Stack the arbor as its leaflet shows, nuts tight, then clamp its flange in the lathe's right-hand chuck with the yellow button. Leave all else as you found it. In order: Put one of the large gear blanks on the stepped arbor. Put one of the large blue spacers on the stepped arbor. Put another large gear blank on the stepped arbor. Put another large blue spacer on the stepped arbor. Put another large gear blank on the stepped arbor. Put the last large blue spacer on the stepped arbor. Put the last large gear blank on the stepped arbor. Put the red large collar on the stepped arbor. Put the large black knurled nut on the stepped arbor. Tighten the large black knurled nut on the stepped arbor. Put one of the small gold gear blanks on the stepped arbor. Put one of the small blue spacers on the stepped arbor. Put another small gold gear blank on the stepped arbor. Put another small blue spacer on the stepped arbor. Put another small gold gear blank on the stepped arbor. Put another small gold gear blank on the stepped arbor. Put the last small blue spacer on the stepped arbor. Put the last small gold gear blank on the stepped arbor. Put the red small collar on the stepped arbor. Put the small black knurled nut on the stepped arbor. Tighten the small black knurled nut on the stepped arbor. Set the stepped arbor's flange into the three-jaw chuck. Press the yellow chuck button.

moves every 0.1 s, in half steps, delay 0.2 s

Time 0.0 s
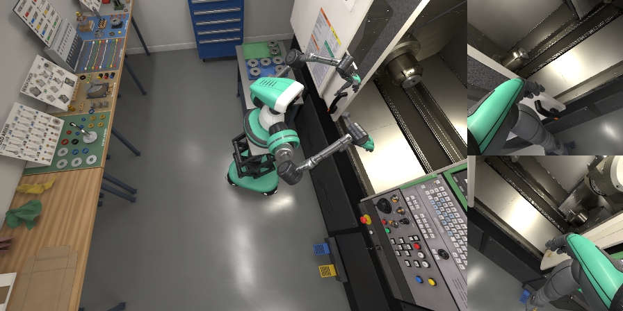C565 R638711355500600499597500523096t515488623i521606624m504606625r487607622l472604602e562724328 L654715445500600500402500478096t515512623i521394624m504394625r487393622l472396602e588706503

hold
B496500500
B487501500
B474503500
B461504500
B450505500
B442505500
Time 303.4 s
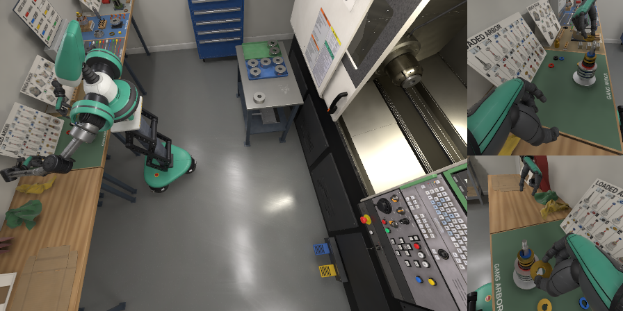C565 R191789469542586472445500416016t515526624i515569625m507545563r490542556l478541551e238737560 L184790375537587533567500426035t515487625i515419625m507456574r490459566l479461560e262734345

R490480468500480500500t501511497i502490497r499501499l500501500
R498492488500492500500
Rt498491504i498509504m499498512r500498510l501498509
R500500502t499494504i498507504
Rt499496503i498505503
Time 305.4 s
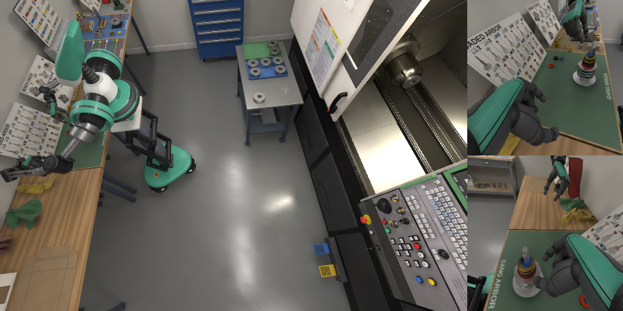C565 R187791462549586487476499403023t516521625i515575626m506544575r490540566l479539559e230742546 L184790375537587533567500426035t515487625i515419625m507456574r490459566l479461560e262734345

R509596560500498500500e518524504
R507592557e514526500
R506582549502498502500
R505562537
R503536525
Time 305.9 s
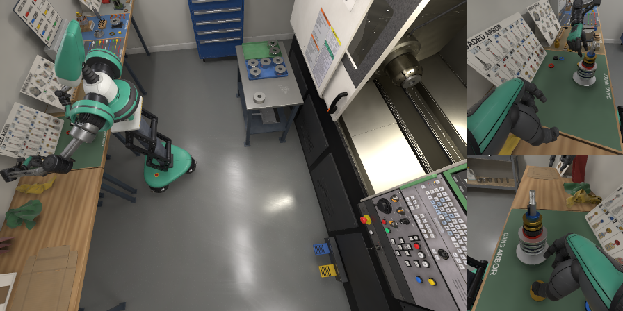C565 R189816477549586488477500403032t515514625i515579626m506544575r490540566l479539560e235749548 L184790375537587533567500426035t515487625i515419625m507456574r490459566l479461560e262734345

R500516512
hold
hold
hold
hold
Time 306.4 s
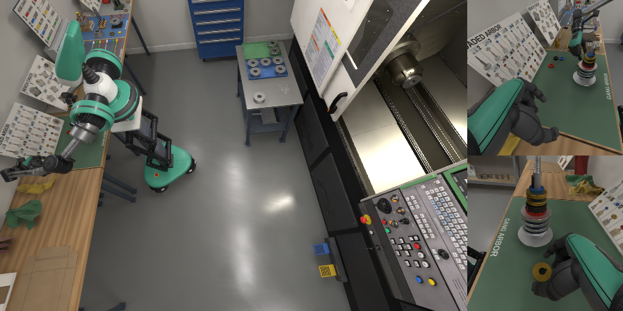C565 R189826483549587489478500403032t515514625i515579626m506544575r490540566l479539560e236752547 L184790375537587533567500426035t515487625i515419625m507456574r490459566l479461560e262734345

R499510494
R500520488500498500500
R500532482
R498536484
R499534490
R500526496500500500500
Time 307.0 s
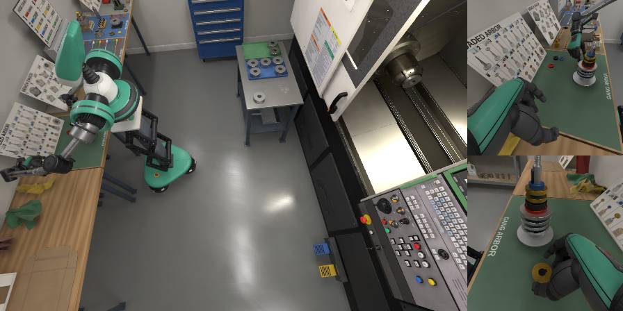C565 R189829481549587489479500402032t515514625i515579626m506544575r490540566l479539560e236754543 L184790375537587533567500426035t515487625i515419625m507456574r490459566l479461560e262734345

R500516500
hold
hold
hold
Rt500507500i500495500
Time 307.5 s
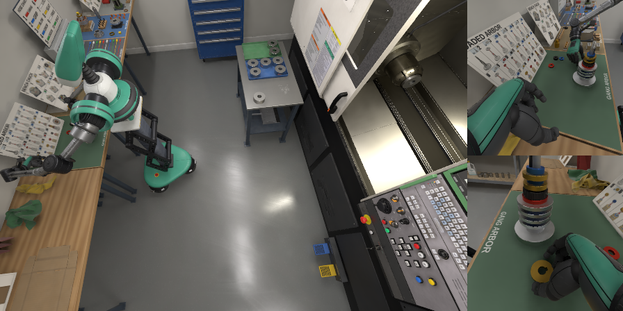C565 R189835480549587489479500402032t515514625i515579626m506544575r490540566l479539560e235757538 L184790375537587533567500426035t515487625i515419625m507456574r490459566l479461560e262734345

hold
Ri500494500
Rt500500499i500493500
Rt500501499i500497499
Rt500507499i500492499m500500499r500500499l500500499
Rt500509499i500494498m500500497r500500497l500500497
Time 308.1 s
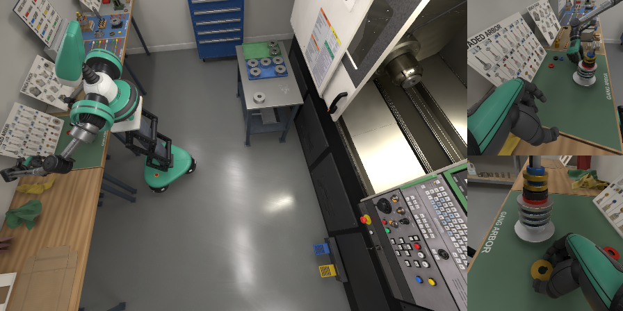C565 R189835480549587489479500402025t515519625i515575626m506544575r490540566l479539560e235757538 L184790375537587533567500426035t515487625i515419625m507456574r490459566l479461560e262734345

Ri500493499l501500497
Rt500507499i501493499m500500497r500500497
Rt500507499i501494499m500500497r500500497l501501498
Rt500508499i501493499m500500497l500500498
R502492500t500509498i501492498m500500497r500501498l500500498
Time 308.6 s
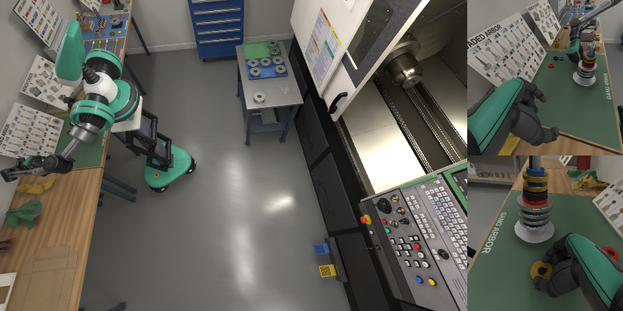C565 R189835480549587489479500402017t516524624i516568625m506544571r490540563l479539557e235757538 L184790375537587533567500426035t515487625i515419625m507456574r490459566l479461560e262734345

R502474500t500510498i501491498m500500497r500501498l500501498
R500460502500506500500t500511497i501489497l500501498
R498458504500518500500t500509498i500492498m500500497r500501497l500501498e510478546
R499468506500532500500t500508498l500501498
R501482506498544500500t501510498i501491498m500501497
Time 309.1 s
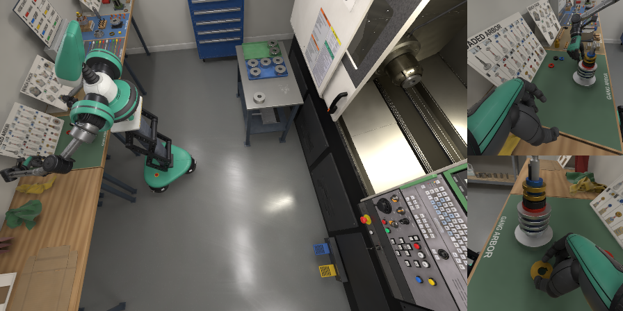C565 R189829480548587488476500403016t515525624i516568625m506544567r490541560l479541554e236755542 L184790375537587533567500426035t515487625i515419625m507456574r490459566l479461560e262734345

R503496508498556498500t501512497i502488497r499501498l500501498
R503500508498562500500t501514496i502487496
R503502510500566500500t501516496i502485496
R505502509500566500500t501518495i502483495m500500499r500501499e534468553
R505500507500558500500t502518495
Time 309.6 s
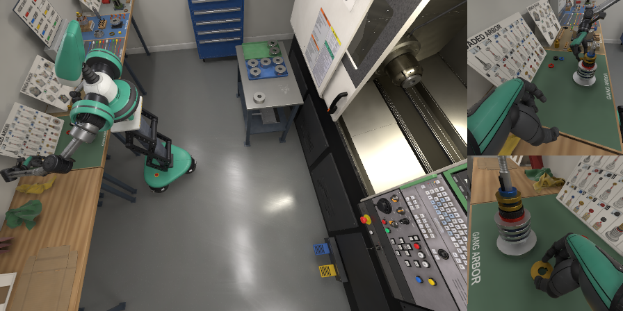C565 R189827481540587470440500420017t515525624i516568625m506545563r490542557l478542551e245751557 L184790375537587533567500426035t515487625i515419625m507456574r490459566l479461560e262734345

R503498504498546500500
R502498502498538500500
R504498500498534500500e517498512
R506498499498534500500
R506500501500538498500
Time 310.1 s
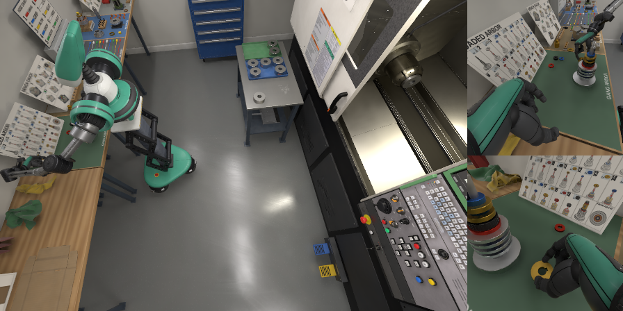C565 R189827482521587455409500459017t515525624i515568625m506545563r490543556l478542551e250744567 L184790375537587533567500426035t515487625i515419625m507456574r490459566l479461560e262734345

R503500504500540500500
R501502506500546500500
R503502506500556500500
R501502504502564500500
R501502504502564500500
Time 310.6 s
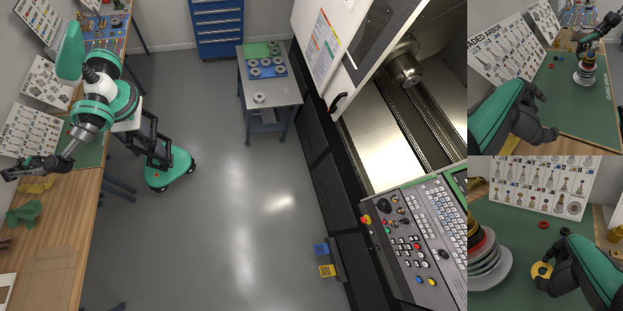C565 R189827482506586450401500488017t515525624i515568625m506545563r490543556l478542551e262753568 L184790375537587533567500426035t515487625i515419625m507456574r490459566l479461560e262734345

R501502504500554500500
R504502502500540500500
R502506502502524500500
R500514500502512500500
R500522500
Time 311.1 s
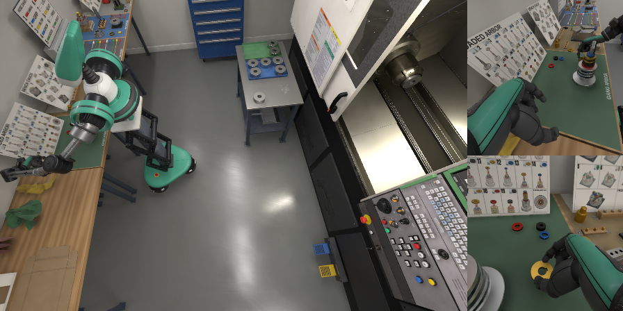C565 R189828483481586453407500538017t515525624i515568625m506545563r490543556l478542551e275768561 L184790375537587533567500426035t515487625i515419625m507456574r490459566l479461560e262734345

R502526498
R502526500
R502524500
R500518500
hold
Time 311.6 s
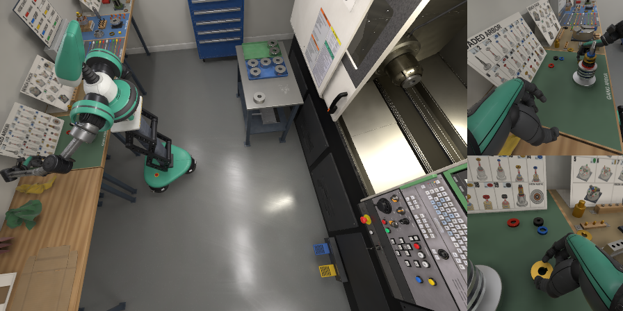C565 R189834483480587455409500541017t515525624i515568625m506545563r490543556l478542551e277771557 L184790375537587533567500426035t515487625i515419625m507456574r490459566l479461560e262734345

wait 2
Rt501512497i502488497m500500502r500499502l500499501
Rt500500499i500500499m500499507r500496504l501497503
Rt500491500i500510500m500499507r500498508l501498507
Rt499488500i499512500m500500506r500499505l501499505
Rt499487501i499513501m500500506r500500503l500500503
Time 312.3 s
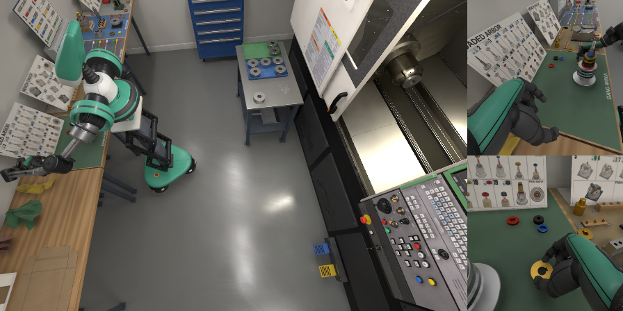C565 R189835483480587455409500541017t516525624i516569625m506544567r490540559l478540553e277772556 L184790375537587533567500426035t515487625i515419625m507456574r490459566l479461560e262734345

Rt500493500i500505500r500500502l500500502
Rt500499500r500500502
Ri500499500r500500502
Rr500500502l500500501
R500498500
R500484500i500499500
R500468500
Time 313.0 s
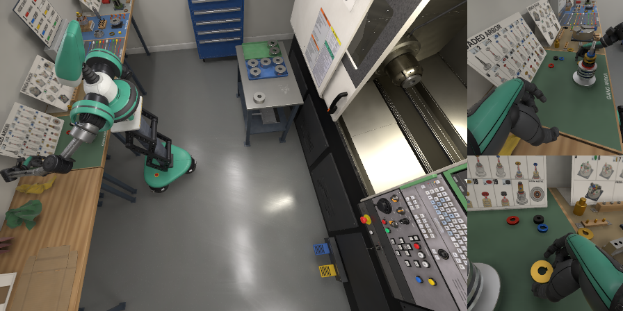C565 R189835483480587455409500541034t515513624i515580625m506544574r490540565l478539559e277772556 L184790375537587533567500426035t515487625i515419625m507456574r490459566l479461560e262734345

R500458502500492500500
R500460502500482500500e480466534
R500472502498468500500
R500486504498456498500
R500494504500446500500
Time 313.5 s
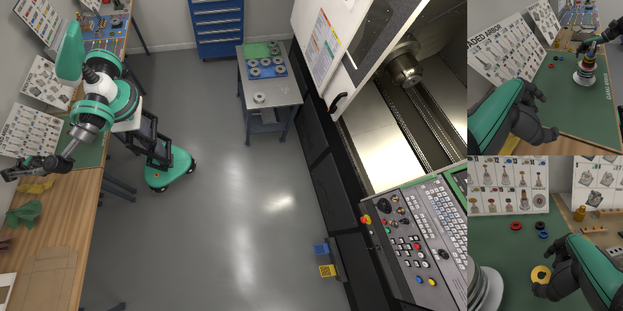C565 R189828483482587454406500535033t515514624i515579625m506544574r490540566l478539559e276768560 L184790375537587533567500426035t515487625i515419625m507456574r490459566l479461560e262734345

R500496504500440500500
R501498504498442500500
R500496504498448500500
R500496504498454500500
R497496506500460500500
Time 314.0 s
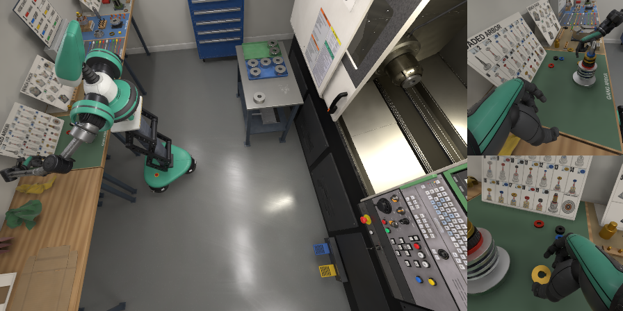C565 R190826484506587451400501490033t515514624i515579625m506544574r490540566l478539559e264753569 L184790375537587533567500426035t515487625i515419625m507456574r490459566l479461560e262734345

R495498507502464502500e460466495
R497500506502466502500e479492491
R500500502500470500500
R500498500498478500500
R500498498498488500500
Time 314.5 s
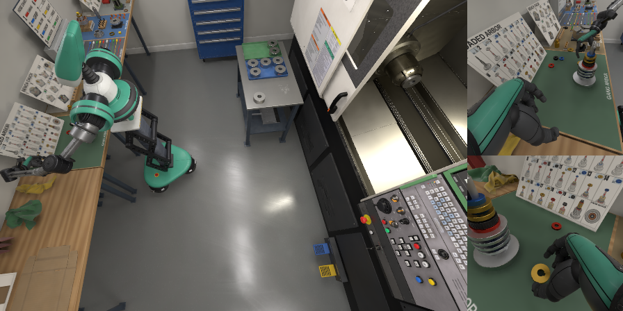C565 R191826485521587455409501459033t515514624i515579625m506544574r490540566l478539559e253743569 L184790375537587533567500426035t515487625i515419625m507456574r490459566l479461560e262734345

R502498498
hold
hold
R496510498
R493522493502498500500
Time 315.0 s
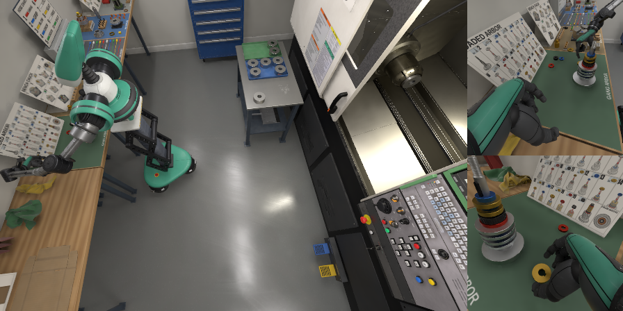C565 R191825485527586457415500447033t515514624i515579625m506544574r490540566l478539559e253745568 L184790375537587533567500426035t515487625i515419625m507456574r490459566l479461560e262734345

R491534491
R491538491
R495534495
R498524500
R500512500
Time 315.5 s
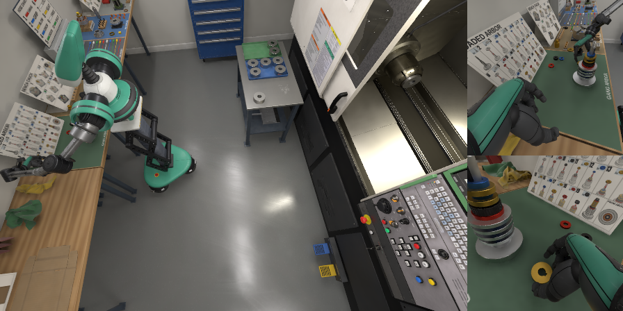C565 R189832484528587458416501446033t515514624i515579625m506544574r490540566l478539559e251749564 L184790375537587533567500426035t515487625i515419625m507456574r490459566l479461560e262734345

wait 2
R500500500
Rt500503500i500497500
Rt500505500i500495500
hold
Rt500504500i500495500
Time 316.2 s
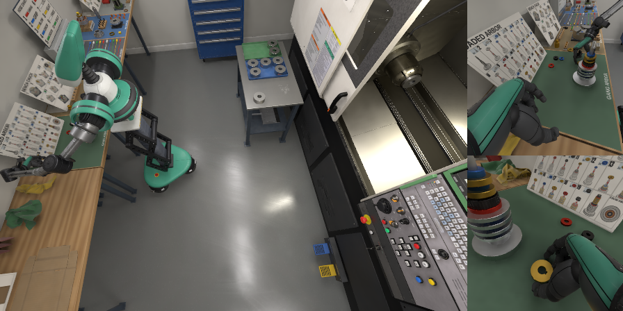C565 R189835483527587458416500446033t515514624i515579625m506544574r490540566l478539559e251751563 L184790375537587533567500426035t515487625i515419625m507456574r490459566l479461560e262734345

Rt500503500i500495500
Rt500503500i500495500
Rt500503500i500495500
Rt500504500i500495500
Ri500495500
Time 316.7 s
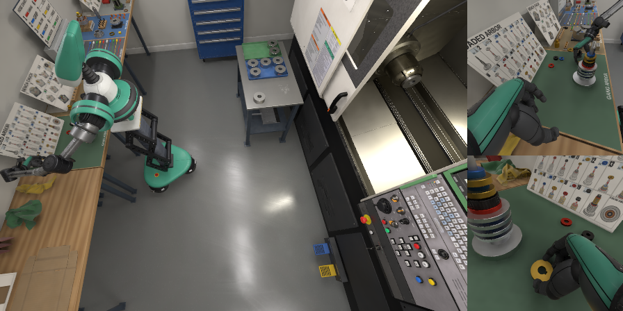C565 R189835483527587458416500446023t515520624i515572625m506544574r490540566l478539559e251751563 L184790375537587533567500426035t515487625i515419625m507456574r490459566l479461560e262734345

Rt500504500i500495500
Rt500504500i500494500
Ri500499500
Ri500495498
Rt501511497i502487496m500500498r500500498l501500498
Rt502518495i503480494m500500497r500500497
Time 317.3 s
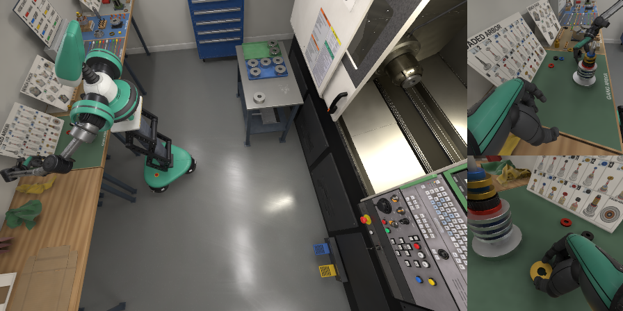C565 R189835483527587458416500446016t515524624i515567626m506544574r490540566l478539559e251751563 L184790375537587533567500426035t515487625i515419625m507456574r490459566l479461560e262734345

Rt501520494i503479493l501501497
Rt501517496i502482495m500500497r500500497
Rt501519495i502480494m500500497r500500497l500500498
Rt502520494i503479493m500500497l500500498
Rm500500497r500500497l500500498
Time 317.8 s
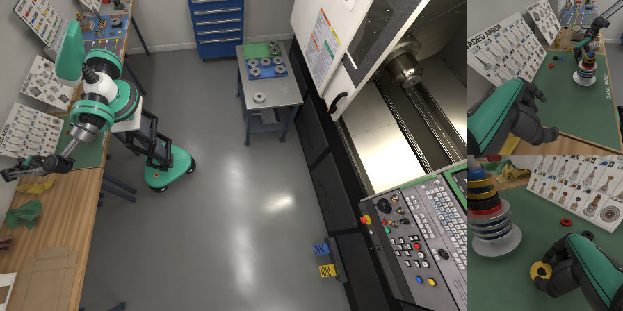C565 R189835483527587458416500446017t515524624i515567626m507544570r490540562l479540556e251751563 L184790375537587533567500426035t515487625i515419625m507456574r490459566l479461560e262734345

Rm500500497l500501498
R500498500
R500484500m500500497r500501497l500501498
R500464498500502500500t501517495i502482494m500500497l500501498
R505440493500512500500t501511498i501488497
R512428487500522500500t500509498i500490497m500501498r500501499l500501499
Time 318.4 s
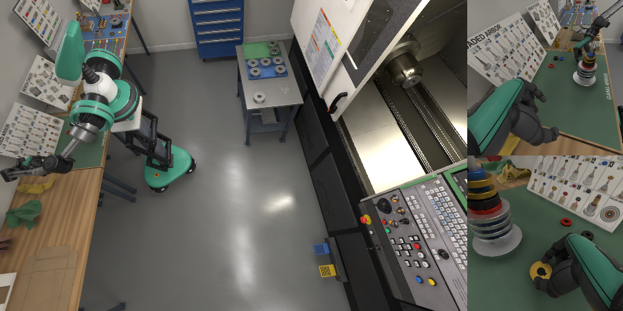C565 R189834483527587458416501446017t515524624i516566626m507544566r490540559l478541553e251751563 L184790375537587533567500426035t515487625i515419625m507456574r490459566l479461560e262734345

R516434482498526500500t501511498i501488497
R519448478498528498500t501514497i502487496r499502499
R517458478498530498500t501516496i502485495
R517454478498534500500t501519495i502482494e541526511
R522440472500546500500t502521494i503480493
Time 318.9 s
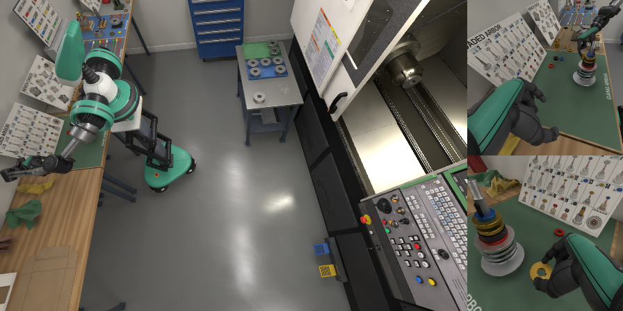C565 R191821481520587455409500460018t515523624i515566626m507545563r490542556l478542551e253741570 L184790375537587533567500426035t515487625i515419625m507456574r490459566l479461560e262734345

R526426467500558500500
R527416461500564500500
R527416459500564500500
R528418457500564500500
R527420459500562500500
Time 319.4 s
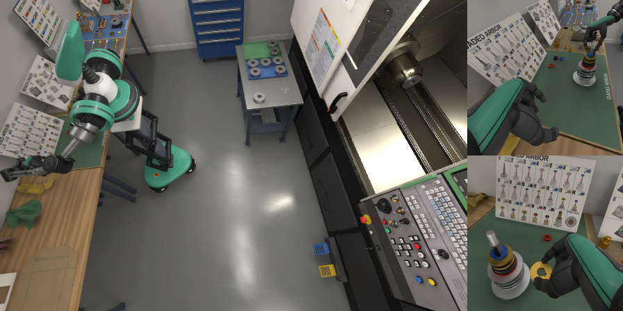C565 R196806474501587450400500498017t515523624i516566626m507545563r490543556l478542551e262750570 L184790375537587533567500426035t515487625i515419625m507456574r490459566l479461560e262734345

R527426461500558498500e460574398
R525436465500552498500e457560394
R520452472502538498500
R515468480502524498500
hold
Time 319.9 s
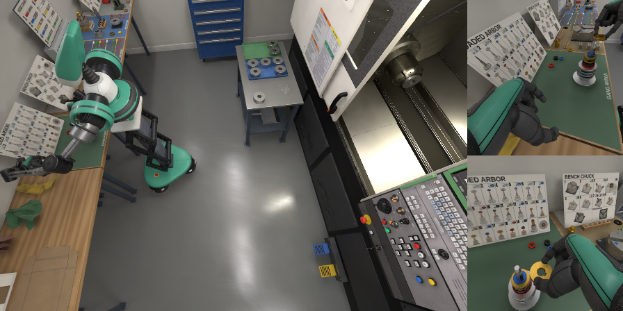C565 R203784463473586457416500554017t515523624i516566626m507545563r490543556l478542551e255767550 L184790375537587533567500426035t515487625i515419625m507456574r490459566l479461560e262734345

hold
R500500500500500500500
hold
hold
R492500485502502500500
